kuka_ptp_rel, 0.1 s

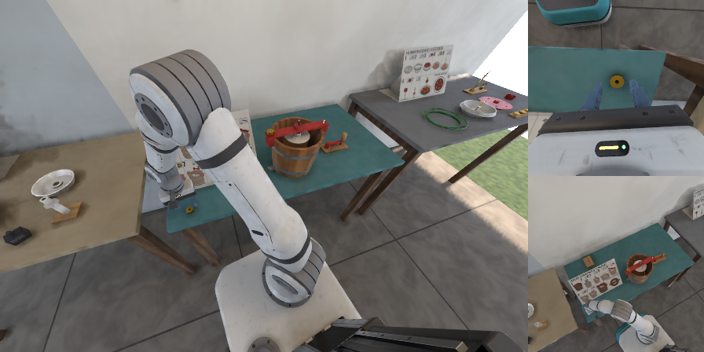R joints -32 27 118 0 36 32, 448 242 792, -1 -1 -100, 0 100 -1, 50. Torso joints 387. Base. Camera -7 117 1413, 57 -27 -77, -43 -90 0

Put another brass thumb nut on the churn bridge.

PTP_REL {A1 0.16, A2 0.66, A3 -0.24, A4 0.20, A5 -0.61, A6 -0.35}
